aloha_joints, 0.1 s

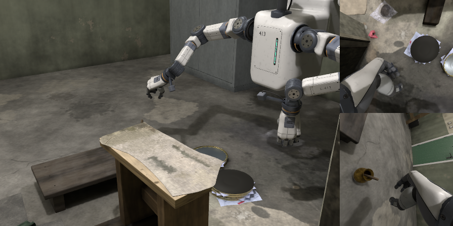R joints 31 77 -63 106 20 -78 69, 362 -476 259, -26 -45 -85, 84 -53 3, 16, tips 15 25 124, 15 69 126, 6 43 74, -10 40 66, -21 39 59. L joints 8 84 -41 137 73 -71 98, 198 198 278, -51 -55 -66, -44 -49 75, 22, tips 15 -29 124, 21 -65 125, 4 -66 125, -13 -66 122, -27 -68 109. Torso joints 11. Camera 1148 985 864, -47 -79 -39, -86 52 -2
[0.137, 1.471, -0.720, 2.386, 1.272, -1.231, 1.702, 0.23, 0.015, -0.029, 0.124, 0.021, -0.065, 0.125, 0.004, -0.066, 0.125, -0.013, -0.066, 0.122, -0.027, -0.068, 0.109, 0.546, 1.344, -1.096, 1.845, 0.343, -1.360, 1.212, 0.16, 0.015, 0.025, 0.124, 0.015, 0.069, 0.126, 0.006, 0.043, 0.074, -0.010, 0.040, 0.066, -0.021, 0.039, 0.059, 0.011]

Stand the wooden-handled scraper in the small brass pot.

[0.137, 1.471, -0.720, 2.386, 1.272, -1.231, 1.702, 0.23, 0.015, -0.028, 0.124, 0.021, -0.065, 0.125, 0.004, -0.066, 0.125, -0.013, -0.066, 0.122, -0.027, -0.068, 0.109, 0.545, 1.356, -1.093, 1.869, 0.356, -1.374, 1.215, 0.16, 0.015, 0.025, 0.125, 0.015, 0.069, 0.126, 0.006, 0.043, 0.074, -0.010, 0.040, 0.066, -0.022, 0.039, 0.059, 0.011]
